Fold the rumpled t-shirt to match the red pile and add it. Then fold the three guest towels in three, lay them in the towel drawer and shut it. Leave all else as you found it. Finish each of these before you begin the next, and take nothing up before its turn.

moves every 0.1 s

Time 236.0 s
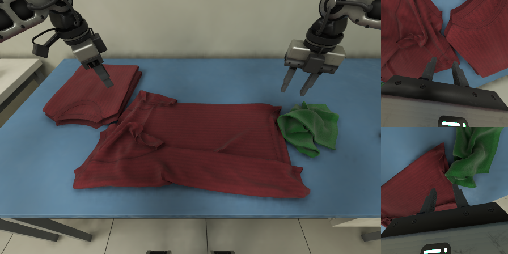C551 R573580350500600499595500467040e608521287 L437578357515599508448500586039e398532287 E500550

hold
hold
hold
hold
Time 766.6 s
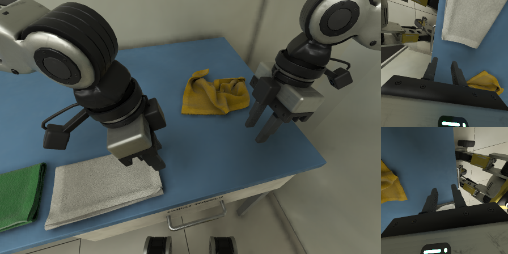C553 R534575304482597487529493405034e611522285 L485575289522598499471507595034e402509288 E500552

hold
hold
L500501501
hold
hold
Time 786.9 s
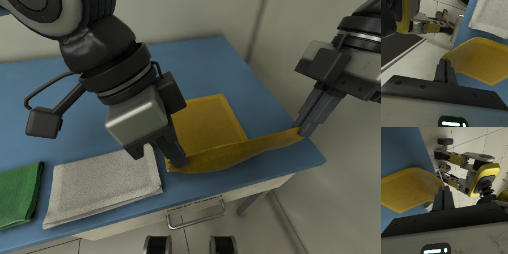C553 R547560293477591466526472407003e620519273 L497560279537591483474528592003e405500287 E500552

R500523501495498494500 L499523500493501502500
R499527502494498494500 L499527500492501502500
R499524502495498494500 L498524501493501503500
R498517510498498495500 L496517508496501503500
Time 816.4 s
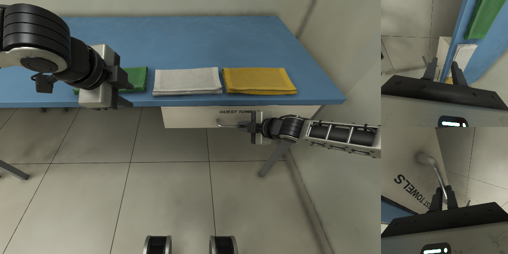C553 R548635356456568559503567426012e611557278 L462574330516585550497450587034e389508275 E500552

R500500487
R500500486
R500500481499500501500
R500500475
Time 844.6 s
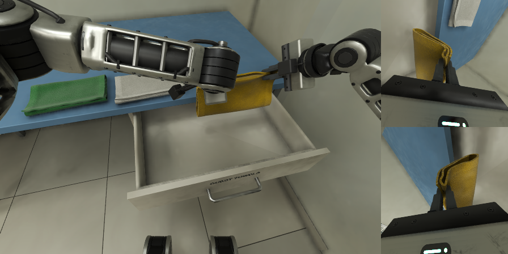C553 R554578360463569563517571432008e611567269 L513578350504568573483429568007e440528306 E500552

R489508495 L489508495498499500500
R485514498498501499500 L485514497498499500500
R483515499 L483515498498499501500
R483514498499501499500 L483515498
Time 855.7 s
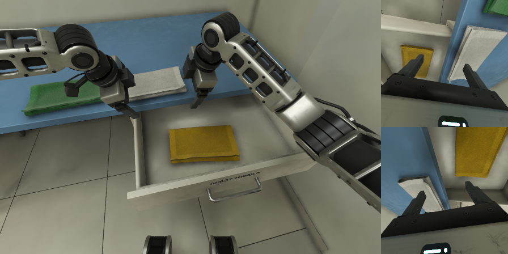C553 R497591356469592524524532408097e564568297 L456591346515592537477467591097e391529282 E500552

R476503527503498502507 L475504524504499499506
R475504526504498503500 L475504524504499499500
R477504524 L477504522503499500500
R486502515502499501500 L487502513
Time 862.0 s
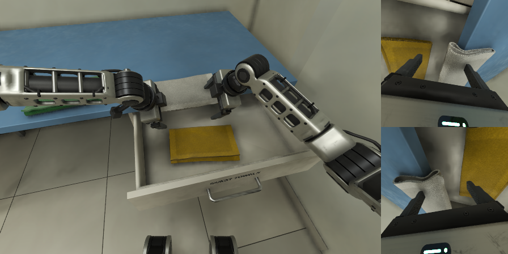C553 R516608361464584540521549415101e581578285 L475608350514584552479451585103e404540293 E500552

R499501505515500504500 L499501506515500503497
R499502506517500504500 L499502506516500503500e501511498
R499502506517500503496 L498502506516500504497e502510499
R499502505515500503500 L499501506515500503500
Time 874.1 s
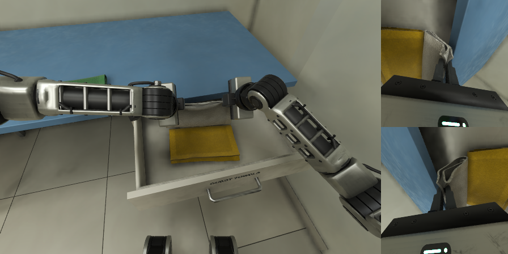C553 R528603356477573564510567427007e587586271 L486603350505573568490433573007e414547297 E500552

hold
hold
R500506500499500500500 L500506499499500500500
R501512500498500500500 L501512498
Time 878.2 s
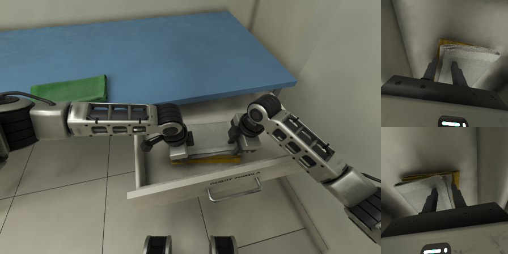C553 R536631328484598509515511402034e589588267 L494632322512598513485489598034e420559295 E500552

R502498494494500499500 L501498494494500499500
R502498494494500499500 L502498494494500499500
R502496495494500499500 L501496495495500499500
R501489497498500500500 L501489497498500500500
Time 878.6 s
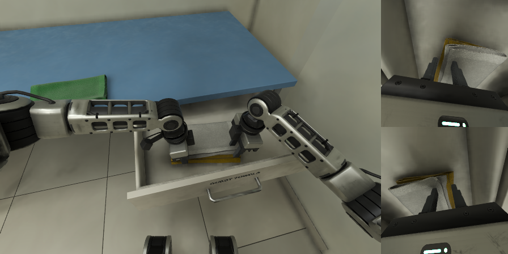C553 R537630326486599499515501401034e588587269 L495630319514599503485499599034e420559295 E500552

R499482500502500500500 L499482500501500501500
R499479501503500500500 L499479501503500501500
R498478502504500501509 L498478502504500500509
R495476506505501502500 L495476508506501499500e491485502
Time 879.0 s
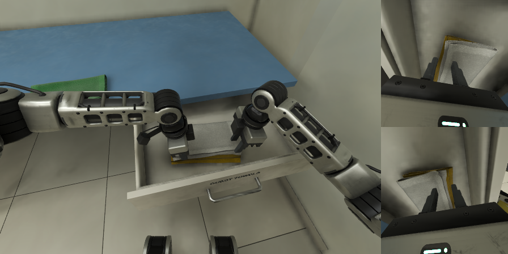C553 R537621326485599503515505401043e589586270 L494621319513599507485495599043e419555296 E500552

R490474512507502502509 L490474515507502499508e487482501
R487473514508502503500 L488473517508503499500
R488472514508502503508 L487472517508503499509
R488472514508502503500 L487472517508503499500
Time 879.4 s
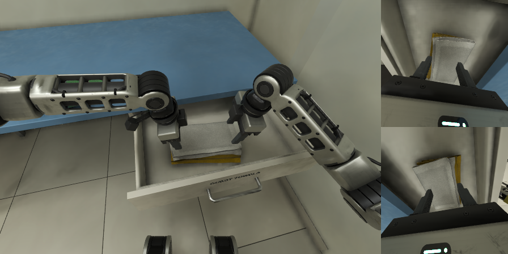C553 R532609331481597515512517402060e587584274 L489609326515597518488483598060e412547296 E500552

R489474513507502503500 L489474516508502499500
R493484508504501502500 L493485510505501499500
L498495504
hold
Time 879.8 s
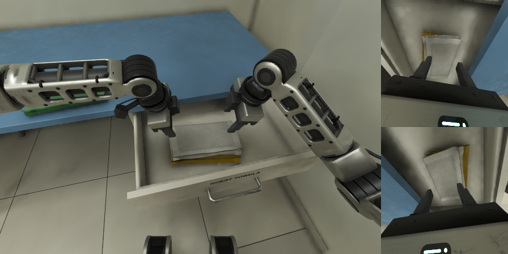C553 R529602335479595521510524403060e585583277 L486602330517595525490476597060e408544294 E500552

hold
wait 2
L500501500
hold
L500501499
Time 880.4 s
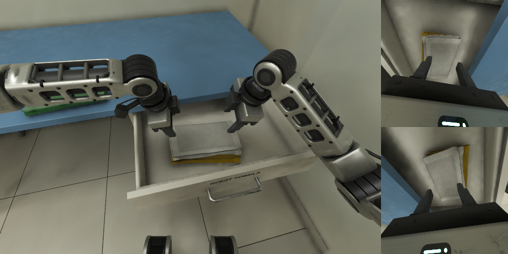C553 R529602335479595521510524403060e585583277 L486602331517595525490476597060e408544294 E500552

hold
hold
hold
R492492510502502501507 L492492513502502499506
R483484520503503501514 L483484526503504499513
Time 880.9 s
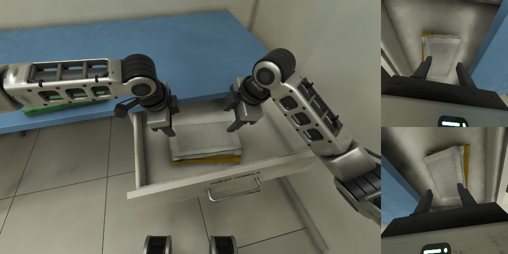C553 R527601337478595523508525404067e584582279 L485601333517595526491475596066e407543294 E500552

R480481524503504501500 L480481531503505499500
R481481523503504502506 L481482530503505498507
R481481523503504502500 L481481529503505498500
R480483523503504501505 L480482529503505499505
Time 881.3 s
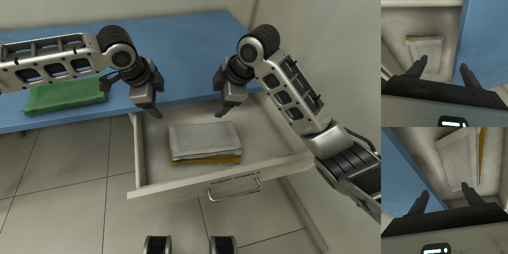C553 R518592347478593528502529404080e575577288 L476592346522593529498471596080e402539291 E500552

R477489523503504501500 L477490530502505499500e494492497
R474496523503504501505 L474497529502504499504
R472499523502503501500 L473500529502503499500
R472500523502503501505 L473500529502504499505
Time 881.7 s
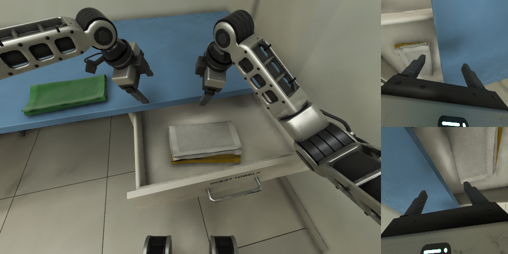C553 R507589357478592532496532405090e564572294 L464589359525592530504468595089e400537290 E500552

R472500524502503501500 L473500529502504499500
R472500524502503501505 L472500528502504499505
R472499523503504501500 L473499528502504499500
R472499523503504501504 L473500529502503499505
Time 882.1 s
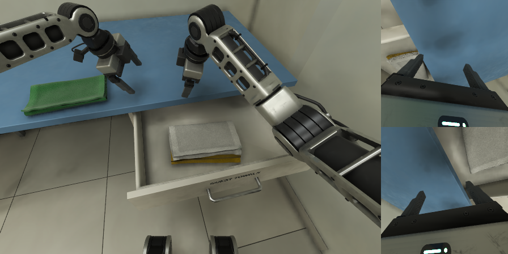C553 R494589367479591536491535407100e552566298 L452589371529591531510465593099e402538291 E500552

R472499524502503501500 L473500529502503499500
R474500522502503500500 L475500527502504500500
R484500513 L485500516
L495499505
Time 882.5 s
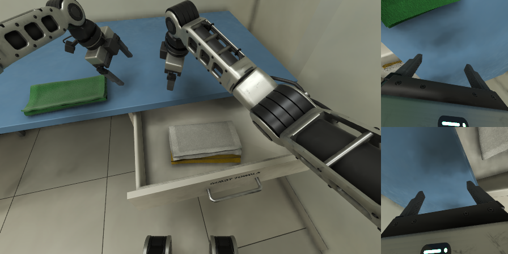C553 R484589375480590539487537408104e540557301 L442589381531590531514463592104e407539294 E500552

R501500501501500501500 L500499501501500500500
hold
hold
B500500501
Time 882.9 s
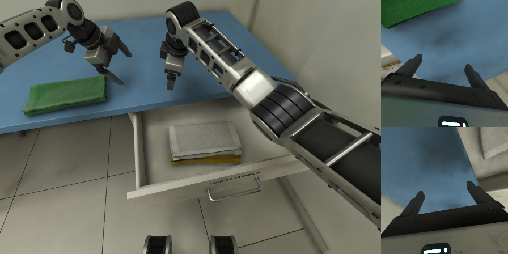C553 R484589376480590539487537408104e540557301 L442589382531590532514463592104e407539294 E500552

B500500508
B500500522
R498499500 L499500499 B500500538
L498500499 B500500551
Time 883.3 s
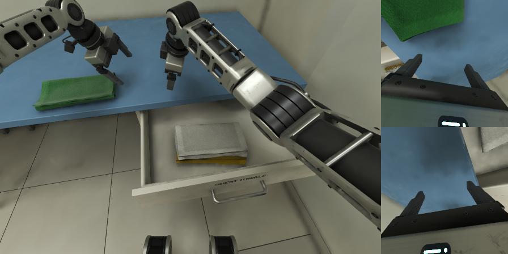C553 R483589376479590539487537408104e540557301 L441589382531590532514463592104e406539294 E500552

L498500499 B500500560
R499500499 B500500566
B500500569
B500500567
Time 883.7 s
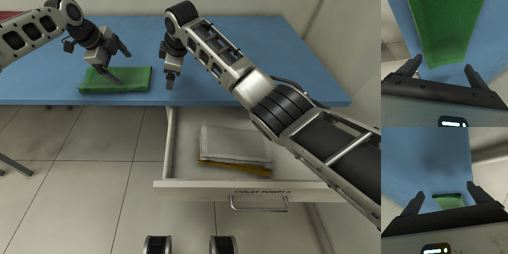C553 R483589376479590539487537408104e540557301 L441589381531590532514463592104e406539294 E500552

B500500561
B500500552
R501500501 B500500540
B500500525
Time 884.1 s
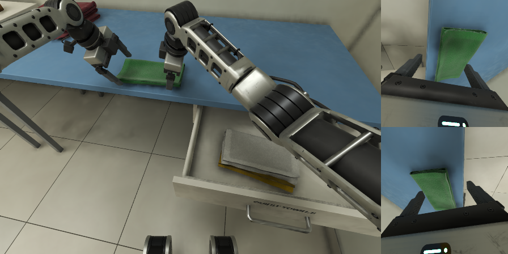C553 R483589376480590539487537408104e539557301 L441589381531589532514462592104e405539293 E500552

R502500500 L501500501 B500500510
L502500501
hold
R500500500
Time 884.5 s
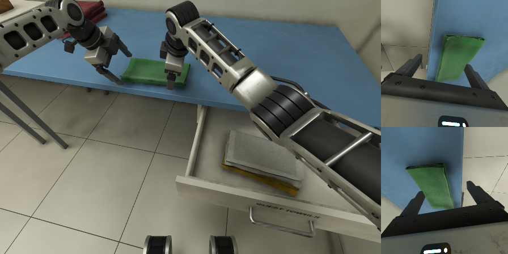C553 R484589376480590539487537408104e540557301 L441589382531590532514463592104e406539294 E500552

hold
hold
R500513502500500500503 L500513502500500500503
R499527505500500500506 L500526505500500500506
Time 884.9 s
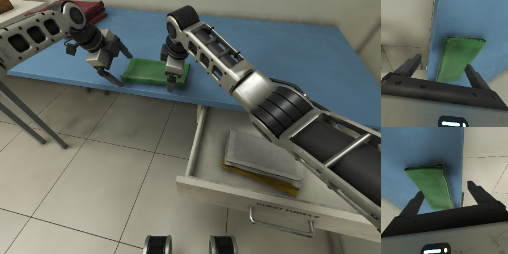C552 R484591376479590540487537408107e540558301 L441591382531590532514462592107e407540295 E500552

R499532506 L500532506500499500500
R499529505 L499528505
R499521502 L499520502
R500512501 L499513501
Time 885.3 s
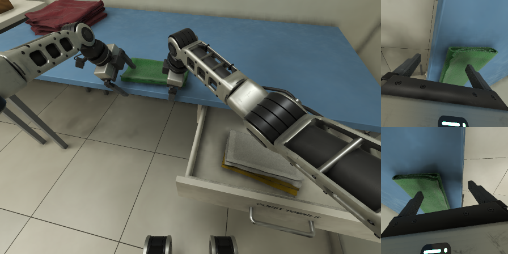C553 R483604378479590539487537408110e538560299 L441604384531590532513462592110e411546296 E500552

R500509501 L500509500
R500509500 L500509500
R500509500 L500509500
R501508500 L500508500
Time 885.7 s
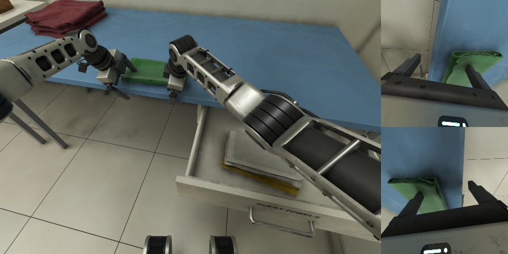C553 R483608378479590539487537408110e537561298 L441608384531589532513462592110e413548296 E500552

R500505499 L500505500
hold
hold
hold
R500501496 L500501496
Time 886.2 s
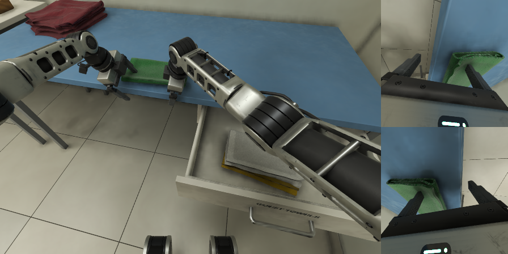C553 R483608378479589540487538408110e537561298 L441608384531589533513462592110e413548296 E500552

R500501491 L500501491499501500500
R500501488499501500500 L499501489
R499501487 L499501490499501500500
R499501488500501500500 L499501490499501500500
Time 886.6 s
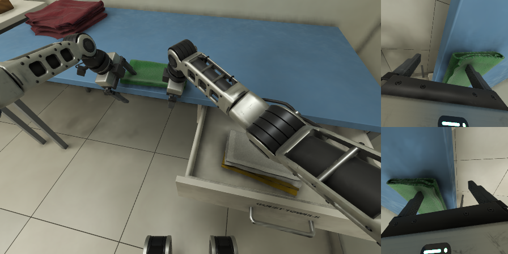C553 R483608374480589540486538408110e540566296 L441608380531589532514462592110e408549293 E500552

R500501488 L500501489
R499501488499501500500 L500501489500501500500e489497495
R499501488499502500500 L500501490500502500500
R499502488 L500501490
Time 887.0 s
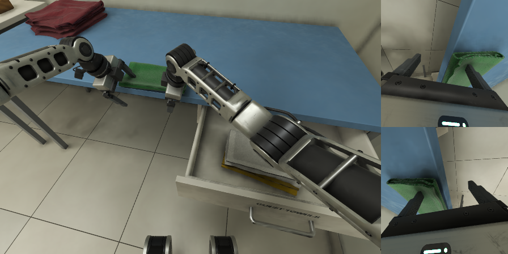C553 R483608368481589541484538409110e543570294 L441608376532589532516462591110e403548290 E500552

R500501489499501500500 L500501490499501500500
R499501489499501500500 L499501490499501500500
R499501488 L499501490499501500500
R499501488499501500500 L500501490499501500500
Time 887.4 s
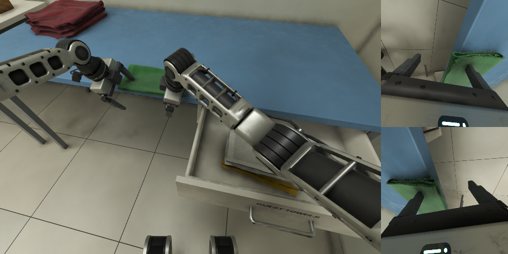C553 R483608363481589541483538409110e545574292 L441608371532589531517462591110e399548287 E500552

R500501489 L500501490499502500500
R500501489500501500500 L500501490
R499501489500501500500 L500501491
R499501493499501500500 L500501494
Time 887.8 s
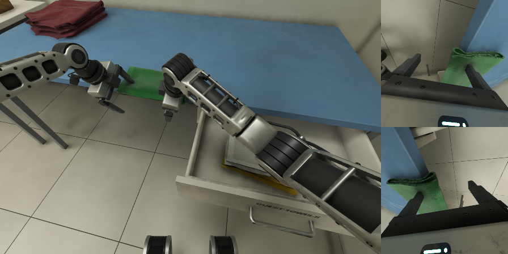C553 R483608358482589541481538409110e546577290 L441608367533589531518462591110e396548284 E500552

hold
R500501500
hold
hold
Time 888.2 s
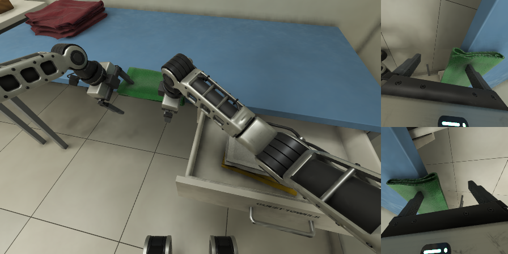C553 R483608358482589541481538409110e546577290 L441608366533589531518462591110e396548284 E500552

hold
hold
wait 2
R500500502503500499500 L500500502503501499500
R501499503507500498500 L500499503507501499500
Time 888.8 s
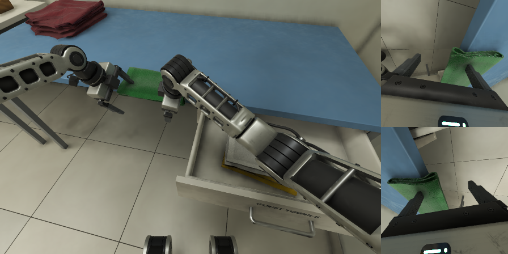C553 R483608358483589543481540410110e546577290 L441608367533589532519460590110e395548283 E500552

R501499504509500498500 L501499504509500498500
R501498504509500498494 L501498505510500498494
R501499505512500498500 L502499506512500497500
R501500507515500497496 L501500507515500496490
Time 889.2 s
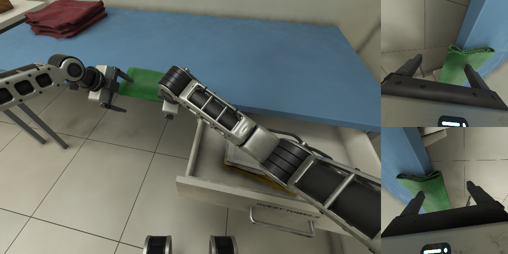C553 R483608360486580559483556419099e549579288 L442608369536580548517444581100e392550279 E500552

R501502508516500496500 L501501507516500496500
R501501507516500496500 L501501507516500496497
R501501505515500497500 L502500506515500497500
R501500505514500497495 L501500505513500497500
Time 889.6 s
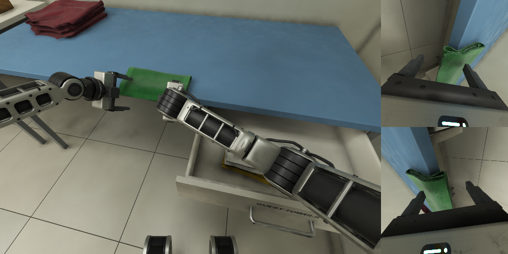C553 R484608363490564576486575435094e551582285 L442608372540564565514425565097e390553274 E500552

R501500505513500497500 L501500505513500497500e498505494
R501501504512500497497 L501500505513499497495
R501500504512500497500 L502500504512500497500
R501499504512500497496 L501500503512500497495
